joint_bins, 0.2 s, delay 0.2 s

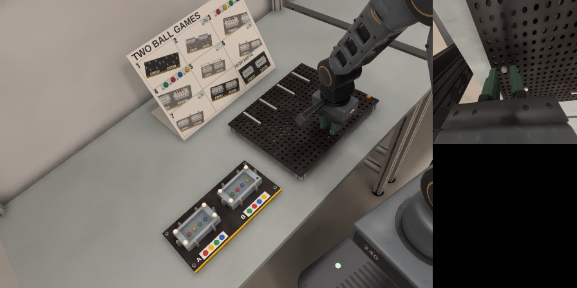R joints 98 23 130 1 28 -109, 10 -340 40, 0 -1 -100, 17 -99 1, 22. Torso joints 503. Base. Camera 459 50 751, -19 -59 -78, -83 52 -19

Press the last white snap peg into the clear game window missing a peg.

128 128 128 128 128 128 60 128 128 128 128
